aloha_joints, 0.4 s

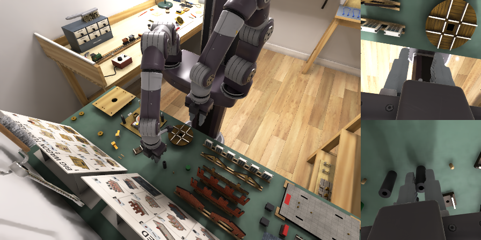R joints -29 51 15 72 0 41 29, 487 51 798, 0 0 -100, 0 -100 0, 15. L joints -12 -9 29 124 0 37 12, 304 138 942, -1 0 -100, 0 -100 0, 34. Torso joints 645. Base. Camera 731 349 1508, -52 -36 -77, -58 82 1
[-0.208, -0.160, 0.505, 2.158, 0.004, 0.646, 0.207, 0.36, -0.513, 0.883, 0.267, 1.265, 0.000, 0.721, 0.510, 0.16, 0.645, 0.000, 0.000, 0.000]

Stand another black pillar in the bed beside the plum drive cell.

[-0.209, -0.161, 0.505, 2.159, 0.004, 0.645, 0.207, 0.36, -0.512, 0.814, 0.253, 1.297, -0.001, 0.772, 0.509, 0.07, 0.645, 0.000, 0.000, 0.000]
